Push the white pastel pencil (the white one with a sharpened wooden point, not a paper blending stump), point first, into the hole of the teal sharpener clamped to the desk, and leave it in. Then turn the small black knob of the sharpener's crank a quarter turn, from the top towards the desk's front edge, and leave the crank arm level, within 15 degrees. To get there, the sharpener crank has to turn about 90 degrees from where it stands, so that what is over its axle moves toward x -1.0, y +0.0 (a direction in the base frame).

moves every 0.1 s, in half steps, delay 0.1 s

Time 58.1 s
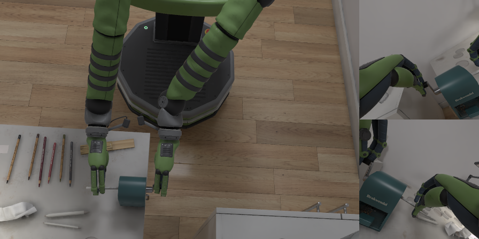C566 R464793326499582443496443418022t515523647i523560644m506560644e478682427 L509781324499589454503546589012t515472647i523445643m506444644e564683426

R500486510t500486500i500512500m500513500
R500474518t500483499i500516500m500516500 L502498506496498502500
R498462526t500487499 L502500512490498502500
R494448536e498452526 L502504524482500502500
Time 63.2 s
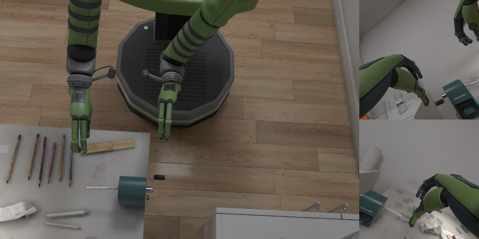C566 R454760350499582443496443418060t515503646i523578644m507578644e467650452 L510769361497550413502587550054t515494646i523425643m506424644e556680430

hold
hold
hold
hold
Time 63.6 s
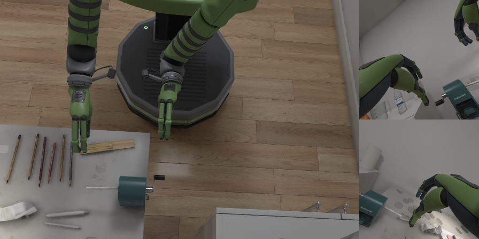C566 R454760350499582443496443418060t515503646i523578644m507578644e467650452 L510769361497550413502587550054t515494646i523425643m506424644e556680430

done
